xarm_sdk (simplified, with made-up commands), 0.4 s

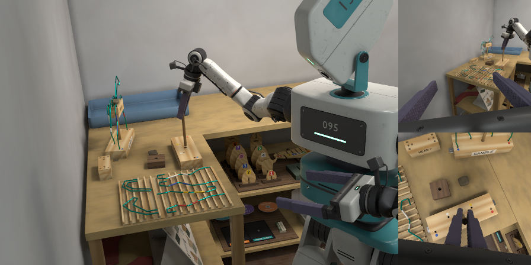R 69 -777 1004, 19 -29 -94, -85 -53 0, 11. L 349 54 1089, 16 -98 -15, -98 -17 8, 128. Base. Camera 1124 682 1639, -57 -73 -37, -77 64 -7
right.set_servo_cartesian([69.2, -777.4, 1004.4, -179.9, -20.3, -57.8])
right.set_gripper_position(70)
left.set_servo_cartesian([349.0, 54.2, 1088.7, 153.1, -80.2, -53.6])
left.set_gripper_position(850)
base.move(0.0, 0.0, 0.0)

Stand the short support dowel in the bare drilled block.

right.set_servo_cartesian([68.8, -778.8, 1002.5, -180.0, -20.2, -57.8])
right.set_gripper_position(0)
left.set_servo_cartesian([349.2, 54.2, 1088.6, 153.1, -80.2, -53.6])
base.move(-0.1, -0.1, 0.0)
